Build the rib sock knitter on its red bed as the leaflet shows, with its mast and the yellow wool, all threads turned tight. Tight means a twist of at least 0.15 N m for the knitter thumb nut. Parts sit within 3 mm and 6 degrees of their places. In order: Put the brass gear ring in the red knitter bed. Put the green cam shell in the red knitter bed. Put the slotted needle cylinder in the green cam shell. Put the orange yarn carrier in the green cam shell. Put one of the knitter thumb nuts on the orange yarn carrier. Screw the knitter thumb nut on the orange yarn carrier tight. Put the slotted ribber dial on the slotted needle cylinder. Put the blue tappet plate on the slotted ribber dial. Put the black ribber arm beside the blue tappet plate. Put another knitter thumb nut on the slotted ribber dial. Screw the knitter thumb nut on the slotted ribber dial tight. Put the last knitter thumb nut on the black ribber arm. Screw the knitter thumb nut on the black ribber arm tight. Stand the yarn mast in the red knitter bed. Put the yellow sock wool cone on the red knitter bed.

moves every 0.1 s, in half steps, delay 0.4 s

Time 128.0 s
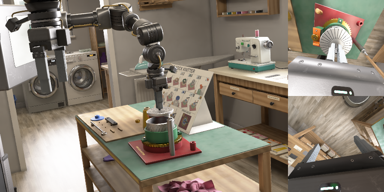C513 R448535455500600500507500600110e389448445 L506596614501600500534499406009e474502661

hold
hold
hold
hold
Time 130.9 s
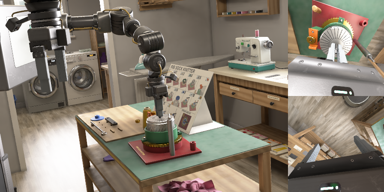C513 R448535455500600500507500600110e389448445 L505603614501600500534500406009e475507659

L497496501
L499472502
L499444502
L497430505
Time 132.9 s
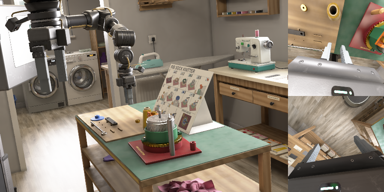C513 R448535456500600500507500600110e389448445 L471600667501600500537499407029e450503714

L434526603500498500505
L435526601500498500500
L432526602
L435524601500498500500
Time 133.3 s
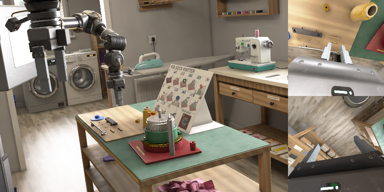C513 R448535455500600500507500600110e389449445 L457606688501600500538500407029e430506730

L433526600500498500503
L432526602
L435526601500498500500
L436524599
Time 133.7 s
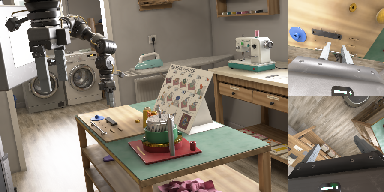C513 R448535456500600500507500600110e389449445 L443611709500600500538500408034e407508740

L440522592
L452520576503498499500
L464516556
L480516533
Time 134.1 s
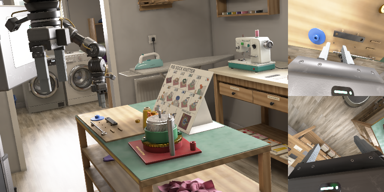C513 R448535456500600500507500600110e389449445 L430617730500600499540499408037e386508744

L492518514
L499514502e513496501
L500510500e513494501
hold
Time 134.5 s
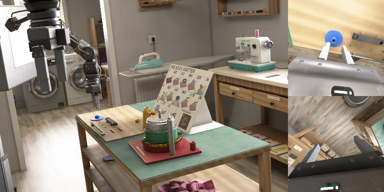C513 R448535456500600500507500600110e389449445 L420620744500600500541500409037e377507744

hold
hold
hold
hold
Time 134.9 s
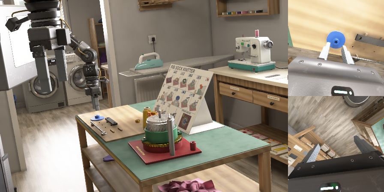C513 R448535456500600500507500600110e389448445 L420623745500600500541500409037e379507744

hold
hold
L501500498
L503500499
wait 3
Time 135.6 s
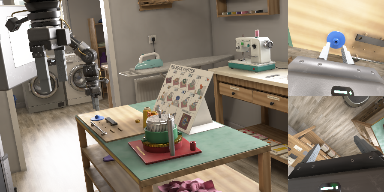C513 R448535456500600500507500600110e389448445 L420623745500600500541500409037e379507744

L499526502
L499548502497502501500
L499552502
L500542500
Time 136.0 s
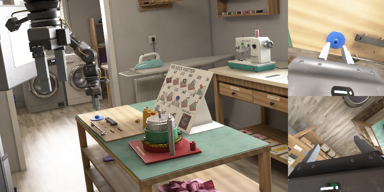C513 R448535456500600500507500600110e389448445 L420623745500600500541500409037e380507744

L500528500
L498516499
L498506499
hold
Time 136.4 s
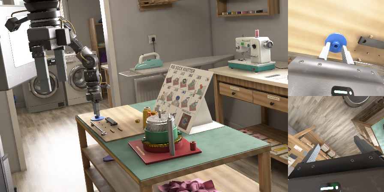C513 R448535456500600500507500600110e389448445 L420632745500600499540499408037e386509744

hold
L502500501500500500463
hold
hold
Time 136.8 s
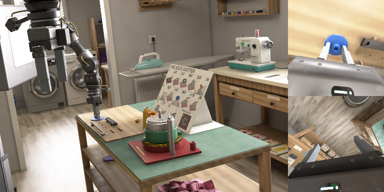C513 R448535456500600500507500600110e389448445 L420635745500600499540499408037e390510743

hold
hold
hold
L508472486
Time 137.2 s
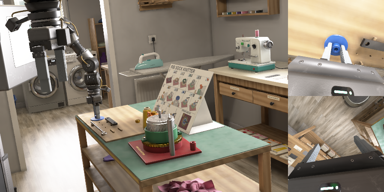C513 R448535456500600500507500600110e389448445 L420635745500600499540499408026e390510743

L518446469
L537438443
L551448419500502500500
L564458401
L568464398
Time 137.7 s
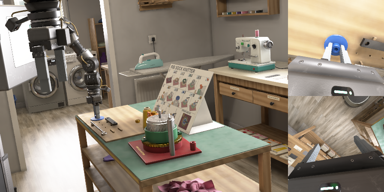C513 R448535456500600500507500600110e389448445 L421634744500600499540499408025e389510744

L570466399499502502500
L567466400499504502500
L565466399500504500500
L563466398
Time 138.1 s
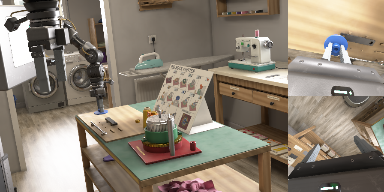C513 R448535456500600500507500600110e389448445 L430622729501600499539499408025e389508744

L562466400500502500500
L567466400
L567468400500502500500e610494445
L565468399500504500500e610486437
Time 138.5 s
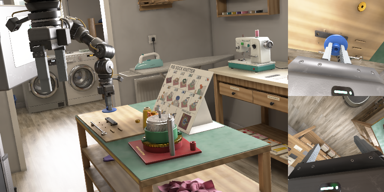C513 R448535456500600500507500600110e389448445 L444615709500600499538499407025e405510741

L565464399
L565464399
L564466401500502500500
L565466399
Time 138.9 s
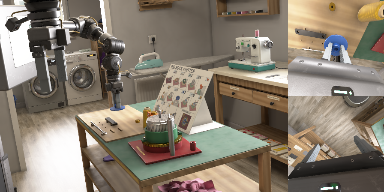C513 R448535456500600500507500600110e389448445 L457609688500600500537500407025e426511732

L564466401500502500500e582472409
L564466401500504500500e574464407
L565466399e568454398
L563466398e559458398
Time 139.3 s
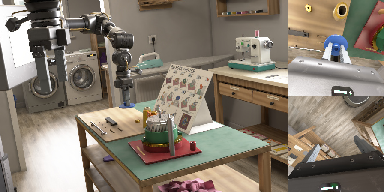C513 R448535456500600500507500600110e389448445 L471602668500600500535499406025e446508717

L564464401498502499500e548468396
L564466401
L563470403498502499500e535474391
L559474409500502500500e528468391
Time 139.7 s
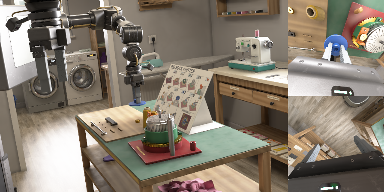C513 R448535456500600500507500600110e389448445 L484595647500600500533500406025e462502698

L550480425e518478411
L537490443501502498500e511494434
L521502468e506506462
L507512488e503508483
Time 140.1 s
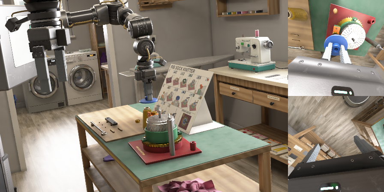C513 R448535456500600500507500600110e389448445 L497588627500600499532499405025e471496676

L502514501
L501510503
hold
L498502499
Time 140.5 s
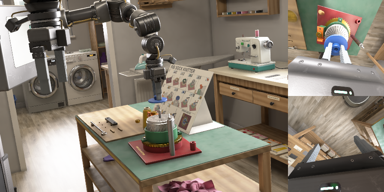C513 R448535455500600500507500600110e389448445 L505586614500600500530500405025e474493661

hold
hold
hold
hold
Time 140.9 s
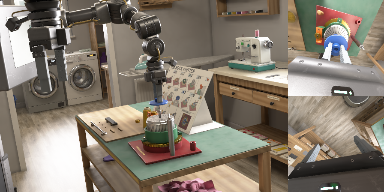C513 R448535456500600500507500600110e389448445 L506588614500600500530500405025e474495660

hold
hold
L500508500
L500516500
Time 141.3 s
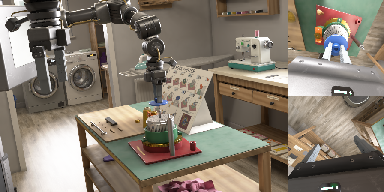C513 R448535455500600500507500600110e389449445 L505589614500600500530500405025e474495660

L500522500
L500520500
L500518500
L498518499
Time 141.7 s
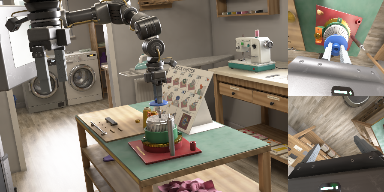C513 R448535455500600500507500600110e389448445 L505590614500600500530500405025e474495660

L498518499
L500516500
L500510500
hold
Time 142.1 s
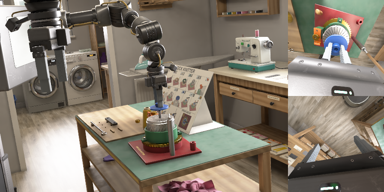C513 R448535456500600500507500600110e389449445 L506594614500600500530500405025e474498660

hold
L499498502
hold
hold
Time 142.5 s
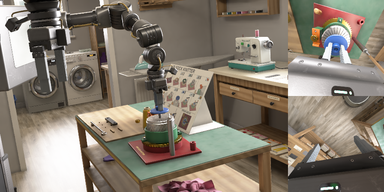C513 R448535455500600500507500600110e389449445 L505597614500600500530500405025e474500659

hold
hold
hold
L497498501
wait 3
L500512500
L500524500
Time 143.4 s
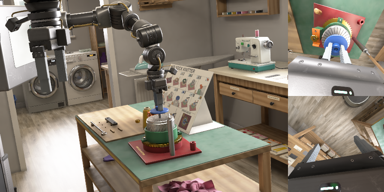C513 R448535455500600500507500600110e389449445 L505597614500600500530500405025e474500660

L499528502
L500524500
L500518500
L498514499499500502513
hold
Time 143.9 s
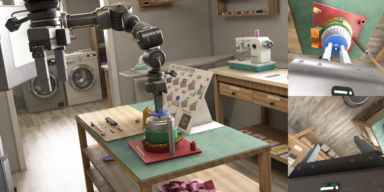C513 R448535456500600500507500600110e389449445 L505600614500600500530500405025e475502659

L499502502500500500500
hold
L500496500
L500472500
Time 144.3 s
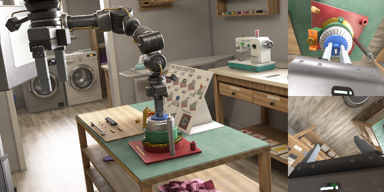C513 R448535456500600500507500600110e389449445 L505604614500600499530500405025e475505658

L498444503500498500500
L490428517500492500500
L478432533500484500500
L461466565500472500500e483474579
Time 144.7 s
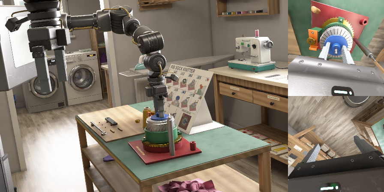C513 R448535456500600500507500600110e389449445 L505603614500600500530500405038e475505659

L447502589500460500500e476496598
L438526603499454502500
L436534604499452502500
L437536602501452503500
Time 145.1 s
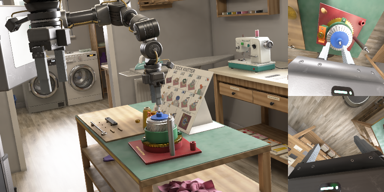C513 R448535455500600500507500600110e389449445 L502590618500600499538499407038e474497665

L438536600502452501500
L438534600502452501500
L436534599500454500500e440520592
L438534600499454502500
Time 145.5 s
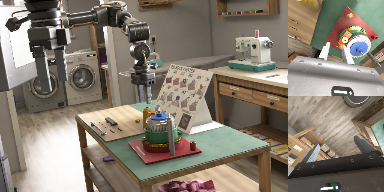C513 R448535456500600500507500600110e388449445 L490595639500600499566499424038e467499686

L437534602499452502500
L438534600500452500500
L438534600500454500500
L438534600502454501500
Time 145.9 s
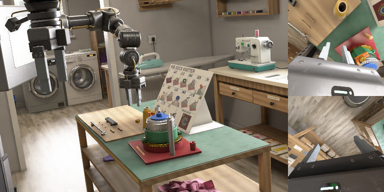C513 R448535455500600500507500600110e389449445 L477602659500600500587500451038e456504706

L438534600502454501500
L438534600500452500500
L438534600500452500500
L438534600500454500500
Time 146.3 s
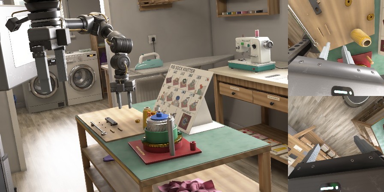C513 R448535456500600500507500600110e389448445 L464609680500600499598500482038e439509723

L441532595500456500500
L450528580500464500500
L462522559500472500500
L479520534500484500500
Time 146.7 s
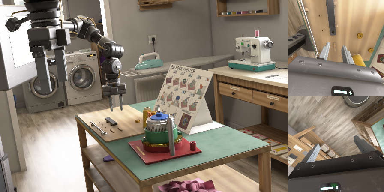C513 R448535456500600500507500600110e389448445 L452616701500600500599500516038e419511735

L492520514
L499516502
hold
L500504500
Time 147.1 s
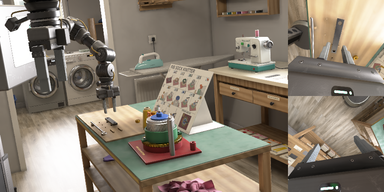C513 R448535456500600500507500600110e389448445 L442622716500600499592501540038e404511741

hold
L498500499502498501500
hold
L500500500500500500500
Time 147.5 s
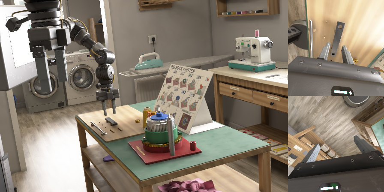C513 R448535456500600500507500600110e389448445 L442624717500600499592501540038e404512741

L502500501
hold
hold
L500522500501500498500
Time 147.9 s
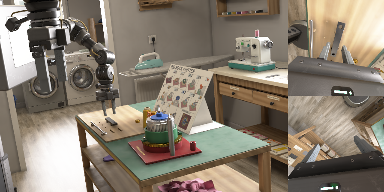C513 R448535456500600500507500600110e389448445 L442625716499600500591501541038e405512741

L503542499
L503546499
L503536499
L500524500
L500514500
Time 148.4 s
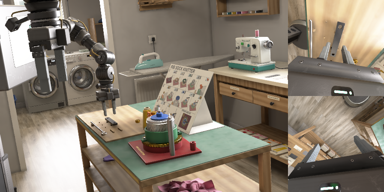C513 R448535456500600500507500600110e389448445 L442626717500600500591500541038e405513740

hold
hold
hold
L501500498500500500462
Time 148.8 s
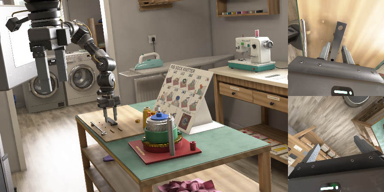C513 R448535456500600500507500600110e389448445 L442634717500600500591500541038e409516739

hold
L500500500
hold
hold
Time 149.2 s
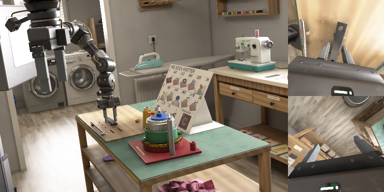C513 R448535456500600500507500600110e389448445 L442635717500600500591500541038e410517739

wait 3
L508474486
L520448467
L538440437
L550446413500502500500
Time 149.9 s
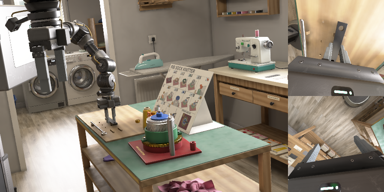C513 R448535456500600500507500600110e389448445 L442635716500600500591500541023e410517739

L558452399502504501500e580496468
L560452396e592490459
L562454397500502500500
L559452398500504500500
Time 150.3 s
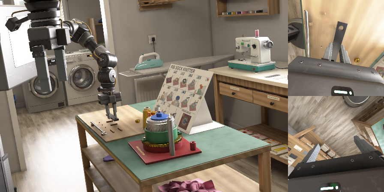C513 R448535456500600500507500600110e389448445 L446627710501600500591500541023e411515738

L556452398
L559452398
L559454398499502502500
L560452396499504502500e583472419
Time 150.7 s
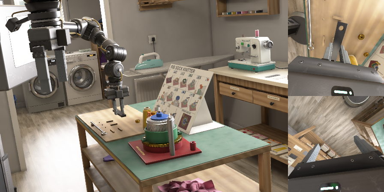C513 R448535456500600500507500600110e389448445 L458617689501600500592499539023e428513731

L559452398500504500500
L559452398
L559454398500502500500e566458405
L559454398500504500500e560454400
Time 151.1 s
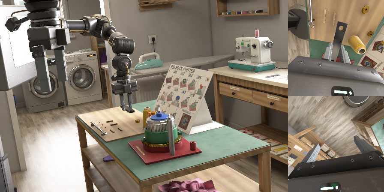C513 R448535456500600500507500600110e389448445 L470607669500600500593500537023e446511717

L559456398e552450394
L560460396498504499500e543454388
L561468394e536466389
L561480394498502499500e530488387
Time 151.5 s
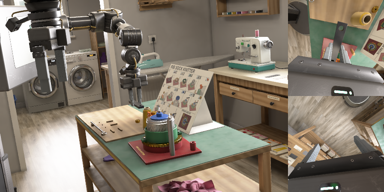C513 R448535456500600500507500600110e389448445 L482598648500600500594500535023e461504698

L560486396501502498500e524496382
L558492399501504498500
L550496413
L540498433498502499500
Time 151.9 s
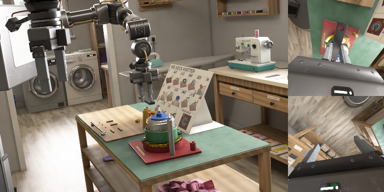C513 R448535455500600500507500600110e389448445 L495590626500600500594500533023e471495676

L524506461
L511514486
L503514499
L501510503
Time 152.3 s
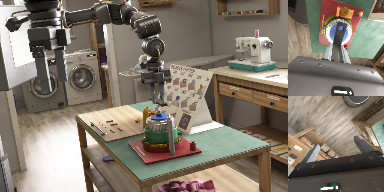C513 R448535455500600500507500600110e389448445 L506588606500600501595500531023e475496652

L499504502
hold
hold
hold
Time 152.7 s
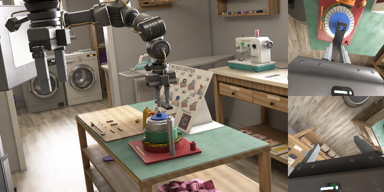C513 R448535455500600500507500600110e389448445 L510590600500600500595500531023e475498645

hold
hold
hold
hold
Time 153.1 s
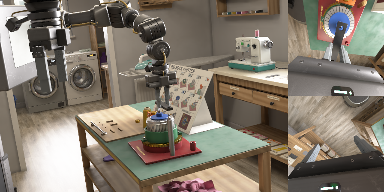C513 R448535455500600500507500600110e389448445 L510591600500600500595500531023e475498646

L498508499
L498518499
L498522499
L500520500
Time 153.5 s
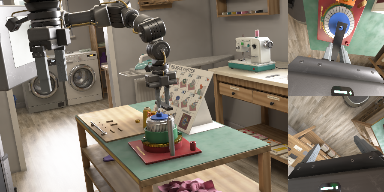C513 R448535456500600500507500600110e389448445 L510591601500600500595500531023e475498646

L500520500
L500518500
L500516500
L499516502
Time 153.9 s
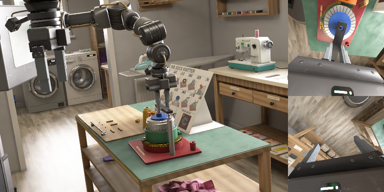C513 R448535455500600500507500600110e389448445 L510594600500600500595500531023e475500645

L499512502
hold
hold
hold
